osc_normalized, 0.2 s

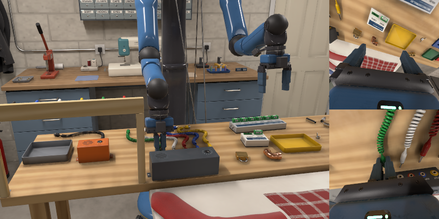R 581 -315 23, 21 -3 -98, 15 99 0, 11. L 624 110 229, 14 0 -99, 0 100 0, 94. Base. Camera 1420 -595 498, -89 31 -34, 33 94 0

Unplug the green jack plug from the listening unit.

[-0.007, 0.001, -0.003, 0.006, 0.013, -0.001, 0.44, 0.000, 0.000, 0.000, 0.000, 0.000, 0.000, -1.00, 0.000, 0.000, 0.000]
